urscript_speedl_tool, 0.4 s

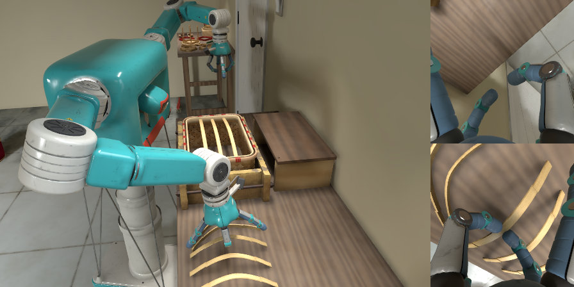R 11 577 556, 17 99 3, 12 1 -99, 6, tips 0 -9 111, 90 0 113, 0 10 111, -92 0 112. L 11 402 1325, 0 100 0, -99 0 -12, 21, tips 0 17 111, 96 0 109, 0 -17 111, -96 0 109. Base. Camera 628, -2 49 87, 100 3 0

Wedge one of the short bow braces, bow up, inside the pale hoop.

speedl(in_tool([0.026, -0.058, -0.132, -0.01, -0.04, 0.00]), a=5) # right
rq_move(255) # right
set_thumb([0.000, 0.003, -0.001]) # right
set_index([-0.011, 0.000, 0.007]) # right
set_middle([0.000, -0.008, -0.005]) # right
set_ring([0.009, 0.000, 0.006]) # right
speedl(in_tool([0.000, 0.000, 0.000, 0.00, 0.00, 0.00]), a=5) # left
rq_move(212) # left
set_thumb([0.000, 0.000, 0.000]) # left
set_index([0.000, 0.000, 0.000]) # left
set_middle([0.000, 0.000, 0.000]) # left
set_ring([0.000, 0.000, 0.000]) # left
set_base([0.000, 0.000, 0.000])
